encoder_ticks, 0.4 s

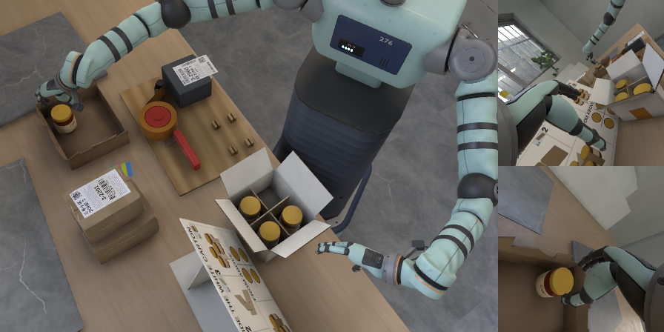R joints 44 66 -24 49 59 -84 80, 512 -687 123, -13 -5 -99, 38 -92 0, 57, tips 13 4 104, 18 74 105, 3 74 106. L joints 60 40 -22 65 135 -94 -36, 594 149 237, 4 -42 -91, -10 90 -42, 81, tips 13 10 103, 18 -89 104, 3 -89 105. Torso joints 238. Base. Camera 1031 52 1282, -46 -15 -88, -45 89 8
2544,2801,1774,2611,2724,1087,2960,57,13,4,104,18,74,105,3,74,106,2730,2499,1801,2788,3579,979,1638,81,13,10,103,18,-89,104,3,-89,105,238,0,0,2048

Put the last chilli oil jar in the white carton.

2550,2784,1765,2575,2706,1122,2943,69,13,-2,104,18,80,105,3,80,105,2730,2499,1801,2787,3579,979,1638,81,13,10,103,18,-89,104,3,-89,105,238,0,0,2048
